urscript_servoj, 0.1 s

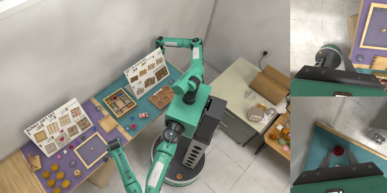R joints 71 75 -90 73 -84 73 70, 531 -647 22, -3 9 -100, -96 -28 0, 50. L joints 95 96 -95 133 90 -91 102, 356 439 178, -1 0 -100, 90 -44 -1, 35. Torso joints 649. Base. Camera -29 740 1630, 25 -48 -84, -90 -44 -2
servoj([1.2390, 1.3123, -1.5657, 1.2741, -1.4619, 1.2747, 1.2156]) # right
rq_move(138) # right
servoj([1.6635, 1.6679, -1.6644, 2.3288, 1.5661, -1.5832, 1.7819]) # left
rq_move(174) # left
set_torso([0.649])
set_base([0.000, 0.000, 0.0000])

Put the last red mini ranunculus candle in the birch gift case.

servoj([1.2253, 1.3046, -1.5682, 1.2657, -1.4607, 1.2569, 1.2135]) # right
set_base([0.000, 0.000, 0.0002])
